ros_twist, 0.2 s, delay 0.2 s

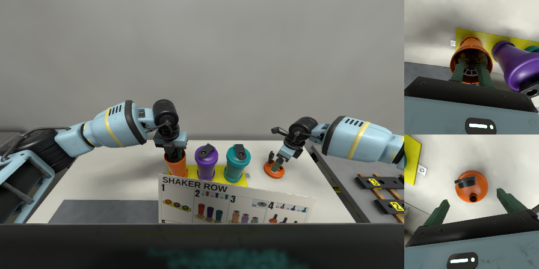R 458 -366 78, 0 0 -100, 71 -70 0, 110. L 432 110 163, 1 0 -100, -9 -100 0, 29. Base. Camera 100 0 616, 71 0 -71, 0 -100 0

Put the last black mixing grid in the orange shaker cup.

right_twist: {linear: {x: 0.000, y: -0.002, z: -0.096}, angular: {x: 0.00, y: -0.02, z: 0.04}}
right_gripper: {position: 0.110}
left_twist: {linear: {x: 0.000, y: 0.000, z: 0.000}, angular: {x: 0.00, y: 0.00, z: 0.00}}
left_gripper: {position: 0.036}
cmd_vel: {linear: {x: 0.000, y: 0.000}, angular: {z: 0.00}}
